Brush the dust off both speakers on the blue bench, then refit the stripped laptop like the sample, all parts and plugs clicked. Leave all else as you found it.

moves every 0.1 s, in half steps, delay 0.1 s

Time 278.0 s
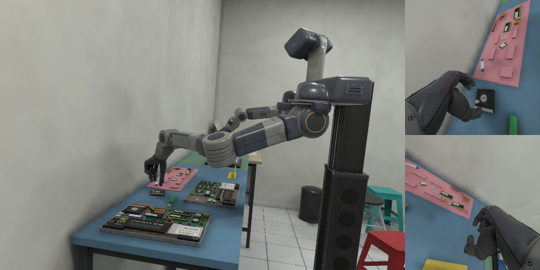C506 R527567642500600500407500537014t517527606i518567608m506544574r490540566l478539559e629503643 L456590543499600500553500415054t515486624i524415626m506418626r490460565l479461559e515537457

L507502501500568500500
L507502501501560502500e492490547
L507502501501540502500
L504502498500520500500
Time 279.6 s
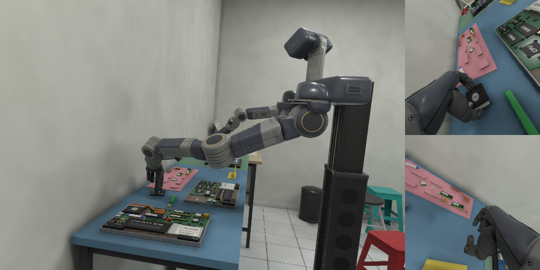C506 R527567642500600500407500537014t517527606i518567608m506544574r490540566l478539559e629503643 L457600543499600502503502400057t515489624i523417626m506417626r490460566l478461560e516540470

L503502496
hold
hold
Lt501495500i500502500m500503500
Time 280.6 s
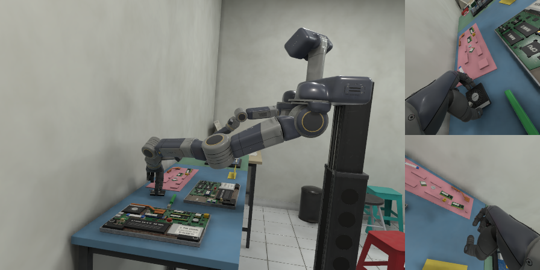C506 R527567642500600500407500537014t517527606i518567608m506544574r490540566l478539559e629503643 L457600543499600502503502400054t515487625i524418626m506419625r490459563l479461557e516541470

hold
L504500498
hold
Lt501492499m500503500
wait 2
Lt501492499i500504499m500504499
hold
Lt501492499i500504499m500505499r500500499l500499499
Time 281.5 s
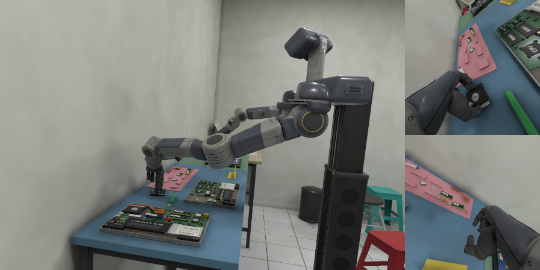C506 R527567642500600500407500537014t517527606i518567608m506544574r490540566l478539559e629503643 L457600543499600502503502400046t515482624i524421625m506420625r490459563l479461557e516540470

Lt501492499i499503500r500500498
Lt501491499m500506499l500499499
L503500496t501490499i499504500l501500499
L503486496t501489499i500505500m500507499r500499499
L501470497t501488498l501500499
L501460497t501486497i500506499m500508498r500499499l500500499
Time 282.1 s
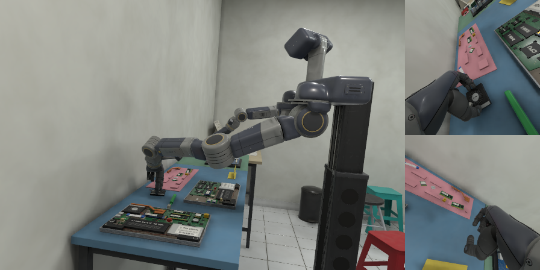C506 R527567642500600500407500537014t517527606i518567608m506544574r490540566l478539559e629503643 L457599543500600501503501400045t515482624i523423625m506420625r490459561l479460555e515540469

L503460496
L504474498t501484497i499507499m500509498r500500499l500500499
L502488499t502483497m500510498r500500499
Lt502481496i499508499r500500498
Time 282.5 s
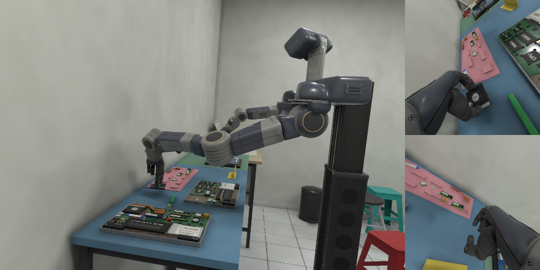C506 R527567642500600500407500537014t517527606i518567608m506544574r490540566l478539559e629503643 L457592543499600502503502400045t515482624i524423625m506420625r490458560l478460554e515538467

hold
Lt502479495i499509498m500511497r500499499l500499499
hold
L505496497500504500500t503477495i499510499m499513497r500499499
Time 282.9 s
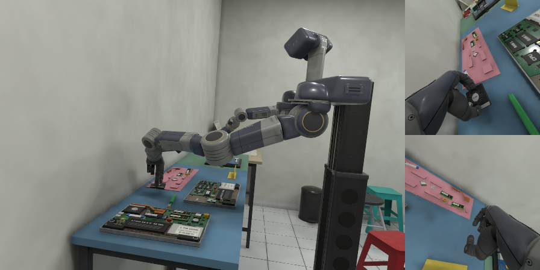C506 R527567642500600500407500537014t517527606i518567608m506544574r490540566l478539559e629503643 L457592543500600502503502400045t514481624i524423625m506420625r490458558l478460553e514538467

L518486491503520501500t503476494i499510498l501500499e496492497
L533476486503538501500t503475493i499511498m499514496r500500499e496486496
L547482478500552500500t503473493i499512498r500500499e496490504
L557494476500562500500e497494513
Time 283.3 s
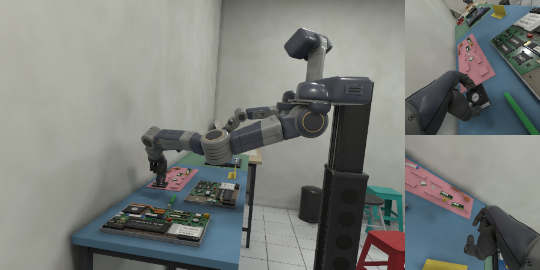C506 R527567642500600500407500537014t517527606i518567608m506544574r490540566l478539559e629503643 L462588542499600503483503402045t514481624i524423625m506420625r490458557l479459552e514536467

L560498476502568499500t504472492m500515496r500499499l500499499e500494518
L559500475502568499500e497494521
L560500476503568501500e497494517
L560498476501568502500
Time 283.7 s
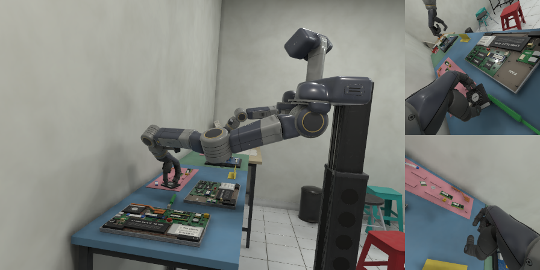C506 R527567642500600500407500537014t517527606i518567608m506544574r490540566l478539559e629503643 L475588537501600504437503422045t514481624i524423625m507420625r490457557l478458551e514535469

L559498475501568502500
L559500475501570502500
L559500475500568500500
L560500476500568500500e500496509
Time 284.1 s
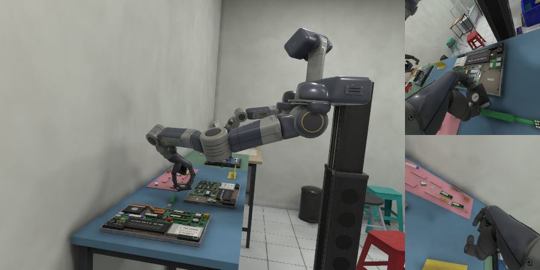C506 R527567642500600500407500537014t517527606i518567608m506544574r490540566l478539559e629503643 L486588533501600505409503459044t514481624i524423625m507420625r490457557l478458551e514535470

L560502476501566502500e499498503
L554506477503560501500e497494499
L538518483503542501500t503473493r499500499e496492500
L521526489500524500500e500498504
